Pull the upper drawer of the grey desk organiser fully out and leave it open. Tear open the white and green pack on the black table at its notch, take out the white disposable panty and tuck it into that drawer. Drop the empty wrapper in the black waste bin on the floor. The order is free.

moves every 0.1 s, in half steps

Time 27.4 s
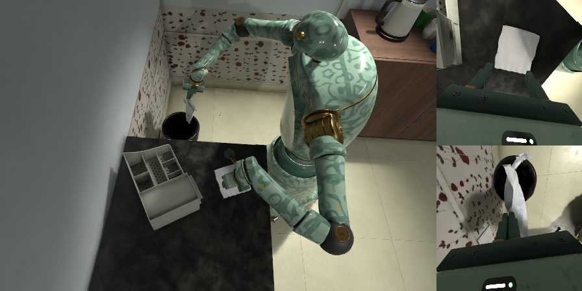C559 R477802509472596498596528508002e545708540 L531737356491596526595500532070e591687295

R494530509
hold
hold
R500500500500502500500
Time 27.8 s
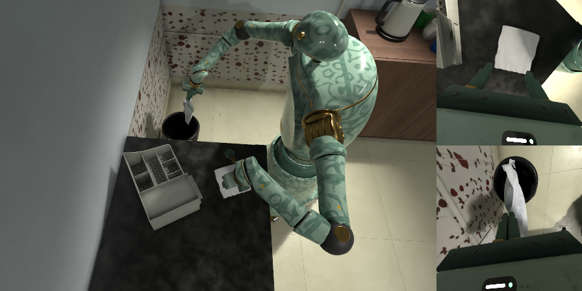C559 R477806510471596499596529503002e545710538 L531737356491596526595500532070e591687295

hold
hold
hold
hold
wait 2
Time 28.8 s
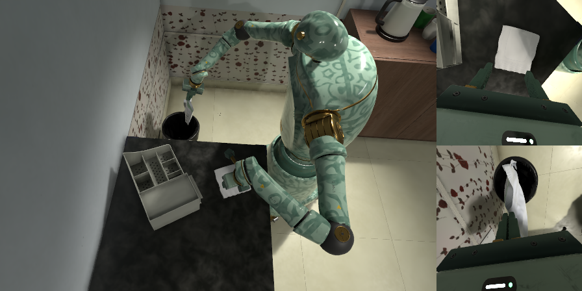C559 R477806510471596499596529502002e545711538 L531737356491596526595500532070e591687295

hold
hold
hold
hold
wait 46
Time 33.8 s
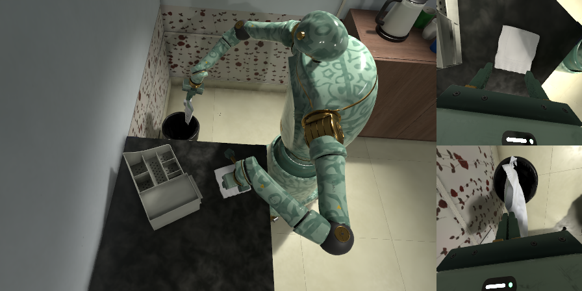C559 R477806510471596499596529502002e545711538 L531737356491596526595500532070e591687295

R488506497499500506500 L501528529
R475512494500500510500 L502558553
R468516491500500513500 L503568560498502501500
R468516491500500513500 L502564553
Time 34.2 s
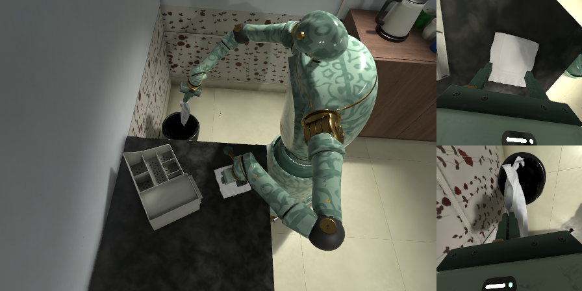C559 R471809508464593499593536502002e544713535 L531748366491596526595500532070e582679296

R468514491500500513500 L504554532
R468514491500500513500 L502546513
R468514491501500514500 L501542502
R468514491501500514500 L502538499
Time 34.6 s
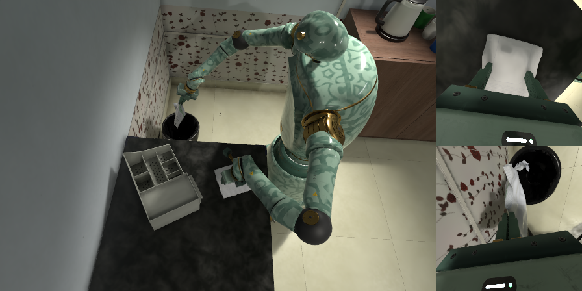C559 R465812506456590499590544502002e543718530 L532758369491596526595500532070e572675299

R470516493500500513500 L503522500
R472514493500500513500
R482510493e496510475 L502514499
hold
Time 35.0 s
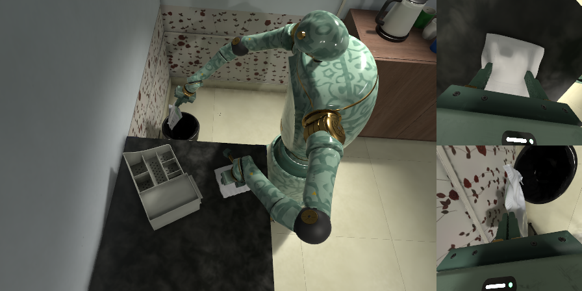C559 R460814505450587499587550502002e542722523 L532759369491596527595500532069e572675299

R498498501
R500500500 L502514499499500498490
L502514499499500498490
L500512497498500501490
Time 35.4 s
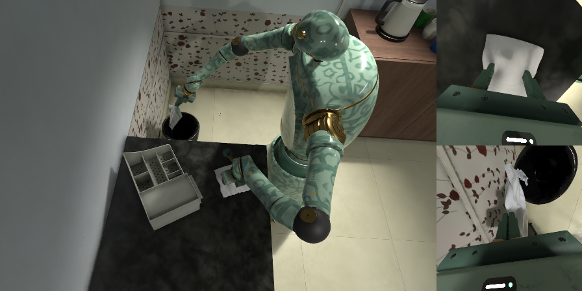C559 R460814505450587498587550502002e542722523 L532759369492596526595500531053e571675299

L500512497498500501490
L500514497500500500490
L502514499500500500490
L503512498500500500490
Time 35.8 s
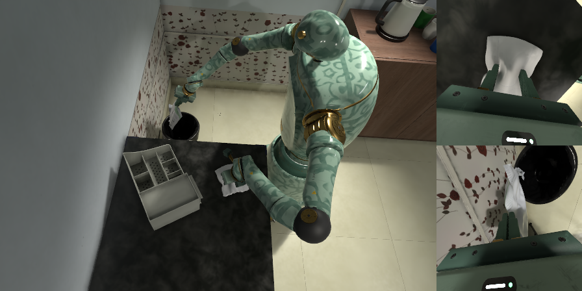C559 R460814505450587498587550502002e542722523 L532759370491596526595500531036e571675299

L502514496499500498490
L500514497499500498490
L500514497500500500490
L502514496500500500490
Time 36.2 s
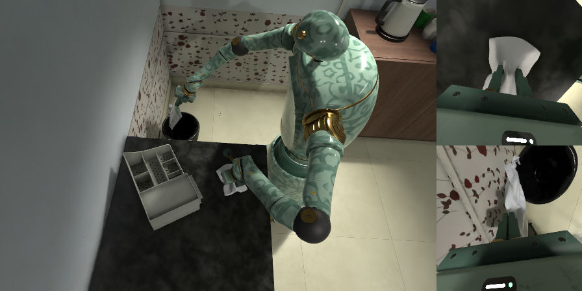C559 R460814505450587498587550502002e542722523 L532759370491596527595500531020e571675299

L503514498499500498490
L503514498499500498490
L502514496500500500491
L502514496500500500493
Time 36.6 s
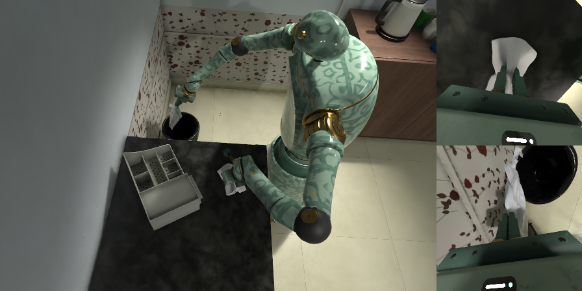C559 R460814505450587498587550502002e542722523 L532759370491596527595500531014e572675299

L502514496499500498493
L502514499499500498494
L502514499499500498494
L503514498499500498495
hold
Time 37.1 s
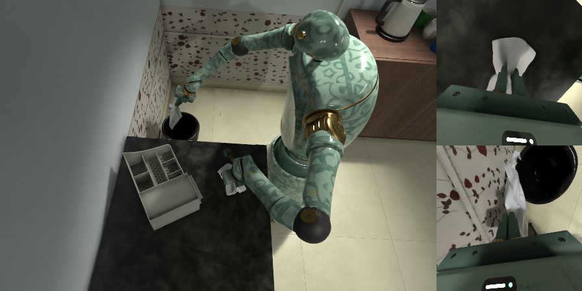C559 R460814505450587498587550502002e542722523 L532759369491596526595500531011e571675299

hold
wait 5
R497500500
hold
hold
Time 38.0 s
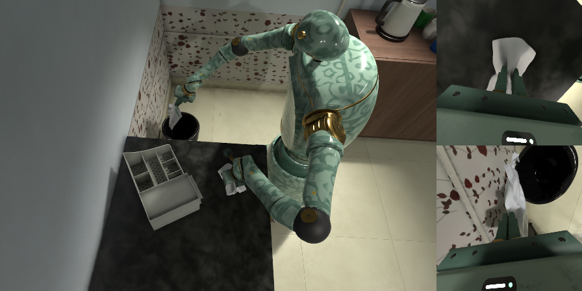C559 R460814505450587498587550502002e542722523 L532759369491596526595500531011e571675299

hold
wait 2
L503468498e521506492
L502422499
L500392500502500499500
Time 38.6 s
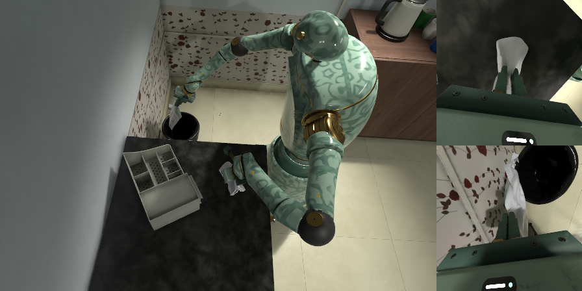C559 R459814505450587499587550502002e542722523 L532751369491596526595500531010e576675298

L503386500502498499500
L501392494502496499500
L496398485502492499500
L492412469502480499500
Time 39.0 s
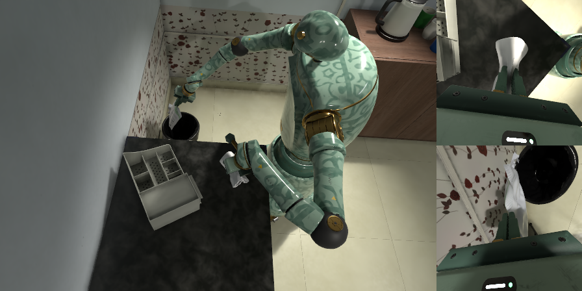C559 R460814505450587499587550502002e542722523 L531729367490596526594500535010e582675296

L486426451500466500500
L481442432499454498500
R500500500 L476452418499446498500
L473456413499442498500
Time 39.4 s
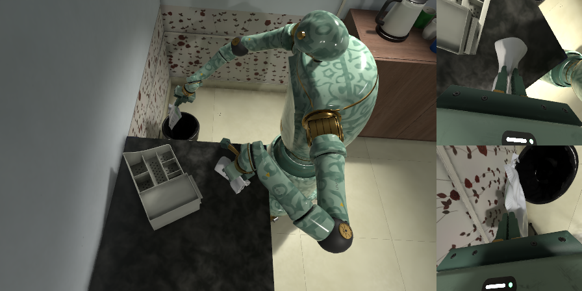C559 R460814505450587499587550502002e542722523 L528717356484596523582500557010e588683295

L473458410499440498500
L473458410499440498500
L476458411498440501500
L476458411497440500500
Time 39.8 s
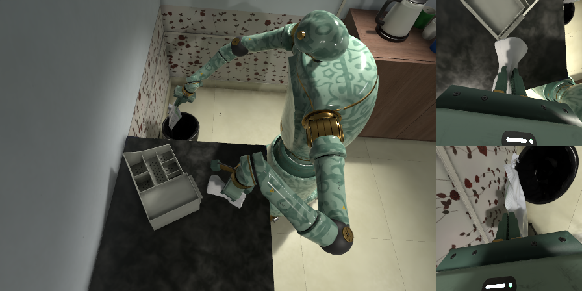C559 R459814505450587499587550502002e542722522 L521708336476596514547499588010e590686295

L478460417499444498500
L485474446499464498500
L495488476498484501500
hold
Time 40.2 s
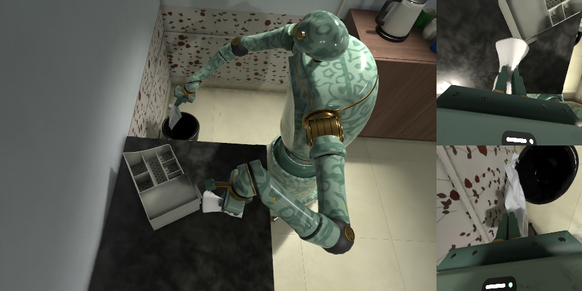C559 R459814505450587499587550502002e542722522 L517702324474596506522500598010e590684295

hold
hold
R502502499 L500500500
R502512499e501514502 L498510501e497508500
R503528500e500530510 L498526501e493528500
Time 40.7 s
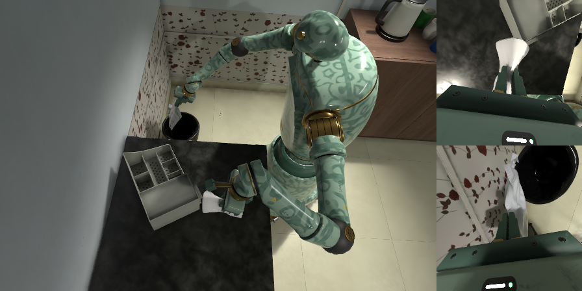C559 R460815505450587499587550502002e542723522 L517703324473596506522500598010e590685295

R503546500e496546515 L498544501500498497500e488552501
R501556502e495556514 L498552501e487566502
R500552500500500500500e495554514 L498550501e488564501
R500544500e496550518 L500544500500500500500e491560502
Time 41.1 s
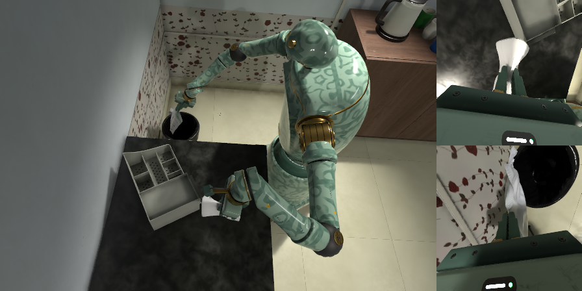C559 R460826505451587499587549503002e541733525 L516713324474596506521500598010e588697295

R500536500e494546522 L501538502e491554502
R500536500e495546524 L501538502e491552502
R498536501e497548522 L503538500e493552500
R498532501e498548524 L504534499e496550501
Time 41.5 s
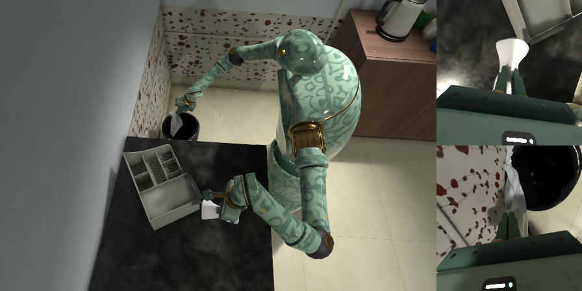C559 R460835505451587499587549503002e540743530 L516722324474596506522500598010e586709295

R497520500e500542530 L504522499500500503500e494540499
R497504500500500503500e503526520
Re505508506
R500494500 L504496499
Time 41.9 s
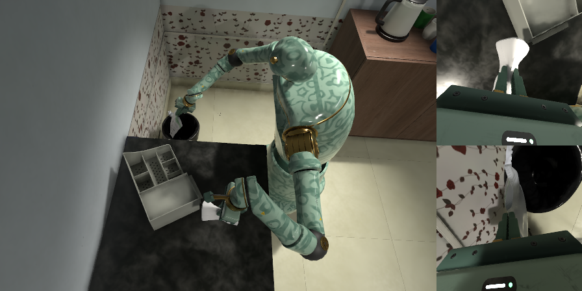C559 R459837505450586499586550502002e541748534 L517724324473596506522500598010e585714295

hold
L500502500
hold
hold
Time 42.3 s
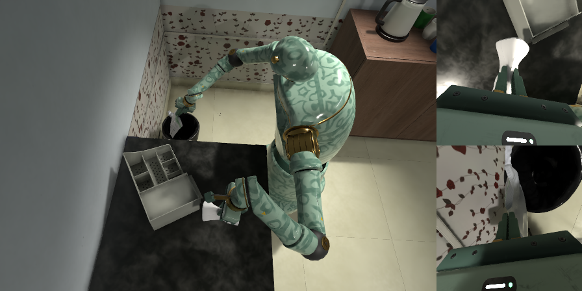C559 R459837505450586499586550502002e541748534 L517725324473596506522500598010e585714295

hold
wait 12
R517498482
R533496463
R539496456
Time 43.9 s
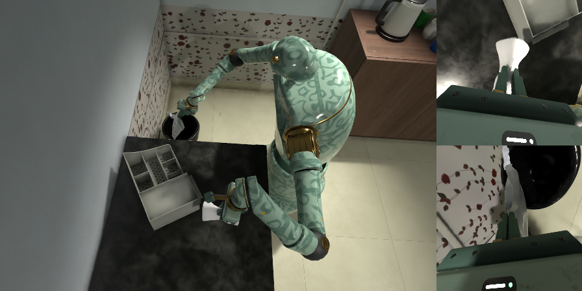C559 R464836500450586499586550503002e542749535 L517725324473596506522500598010e585714295

R539496456
R538498454e491490502
R537496455499500498500e458456494
R525498474e457454492
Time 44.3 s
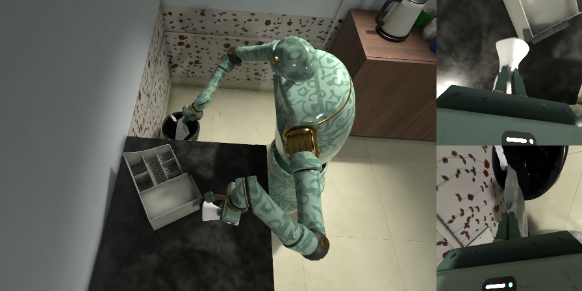C559 R471836491449586498586551503002e540746535 L517725324473596506522500598010e585714295

hold
hold
hold
hold
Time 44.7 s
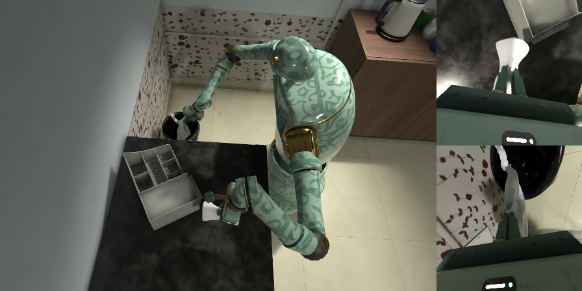C559 R472836491450587498587550502002e537743534 L517725324473596506522500598010e585714295

hold
hold
R502498499
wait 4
R515496476501494494500
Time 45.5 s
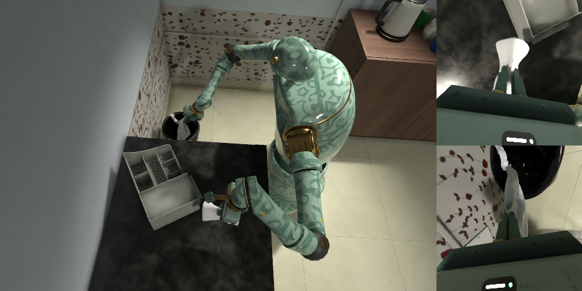C559 R472836491450587498587550502002e537743534 L517725324473596506522500598010e585714295

R528494454502486489500
R534494445502482486500
R531494452502482486500
R521496467500488490500e485488486
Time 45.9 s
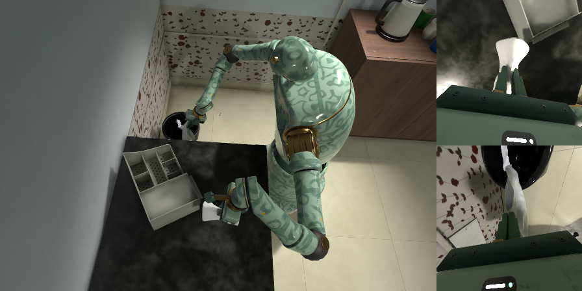C559 R478835481458591494590542513002e534741532 L517725324473596506522500598010e585714295

R511498484e491492492
hold
hold
hold
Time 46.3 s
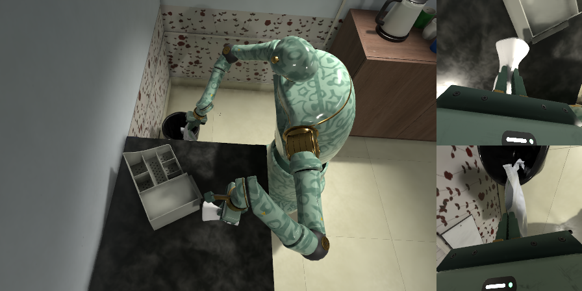C559 R479835479460592493590540515002e533740531 L517725324473596506522500598010e585714295

hold
hold
hold
hold
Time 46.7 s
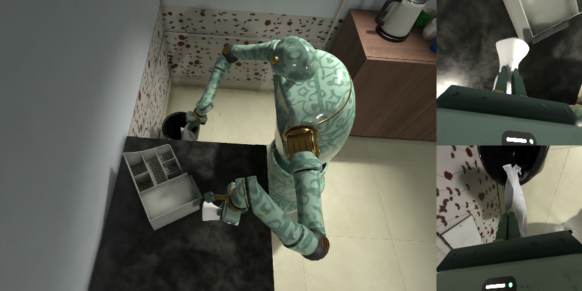C559 R479835479460592493590540515002e533740531 L517725324473596506522500598010e585714295

hold
hold
hold
hold
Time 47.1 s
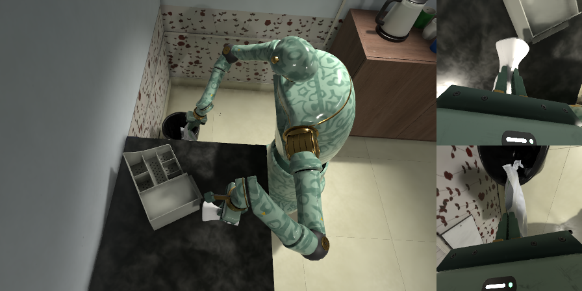C559 R479835479460592493590540515002e533740531 L517725324473596506522500598010e585714295

hold
hold
hold
hold
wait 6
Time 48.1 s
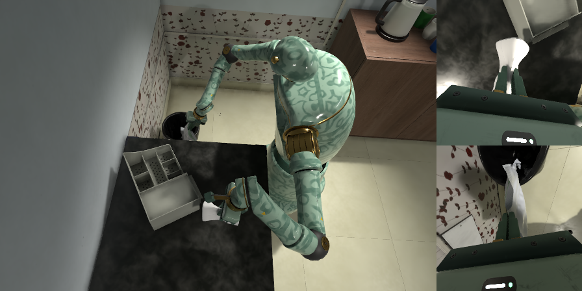C559 R479835479460592493590540515002e533740531 L517725324473596506522500598010e585714295

hold
hold
hold
hold
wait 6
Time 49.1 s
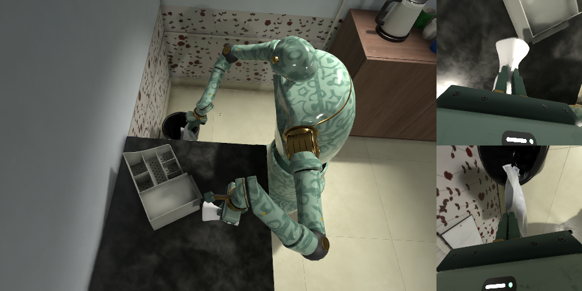C559 R479835479460592493590540515002e533740531 L517725324473596506522500598010e585714295

R492504533500504503500
R483510565499508506500
R481512582499508508500
R480510580499508508500 L500498500500498500500
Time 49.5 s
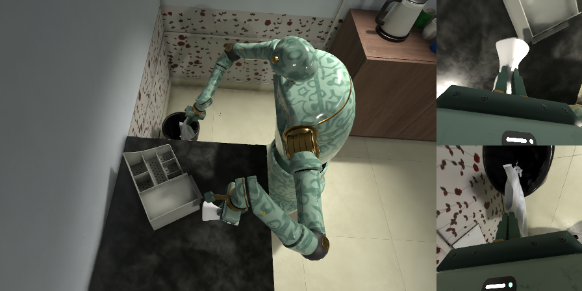C559 R476837492456590495589544510002e536741535 L517725324473596506522500598010e585714295

R481512582500510507500
R481512582500510507500
R481514579500510507500
R484518569500508507500
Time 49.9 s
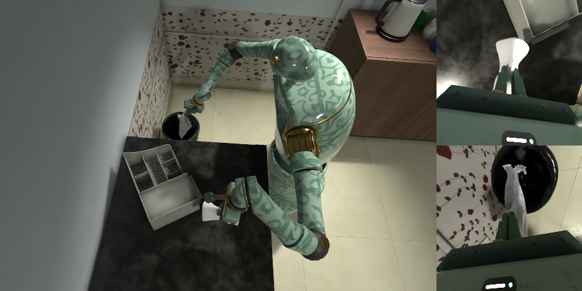C559 R472840508452588498588548504002e541742540 L517725324473596506521500598010e585714295

R489530546499506506500
R497544522
R500552507
R501552504
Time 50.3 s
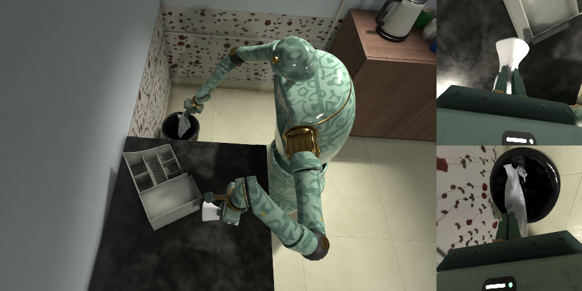C559 R471850513451587498587549502002e542747537 L517725324473596506521500598010e585714295

R501554504
R501552504
R501532502
hold
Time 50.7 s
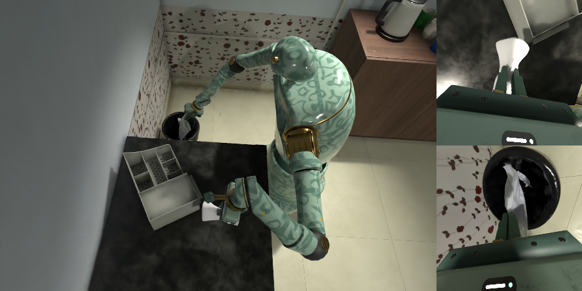C559 R471858513451587498587549502002e542754528 L517725324473596506521500598010e585714295

hold
hold
hold
hold
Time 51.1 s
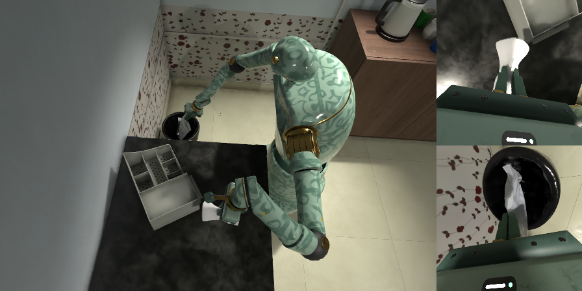C559 R471858513451587498587549502002e542754528 L517725324473596506521500598010e585714295

hold
hold
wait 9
R491508502
R484516502
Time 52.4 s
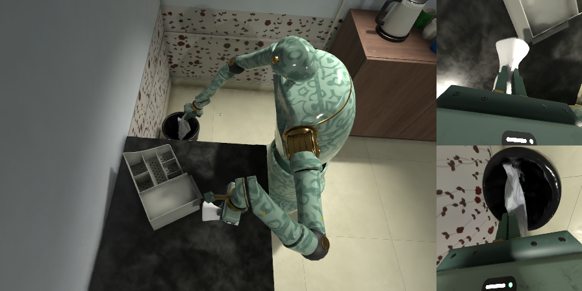C559 R470859514451587498587549502002e542755527 L517724324473596506521500598010e585714295

R483516500
R486512501502500499500
R488510501
R486504501501500502523
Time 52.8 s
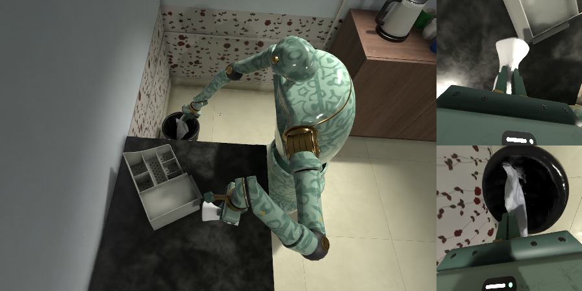C559 R467862514451587499587549503002e539757517 L517725324473596506521500598010e585714295

R491502502
hold
hold
R500500500500500500525
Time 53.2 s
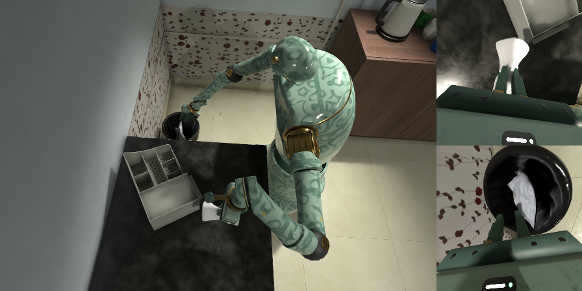C559 R466862514450587499587550503039e539758515 L517725324473596506521500598010e585714295

hold
hold
hold
hold
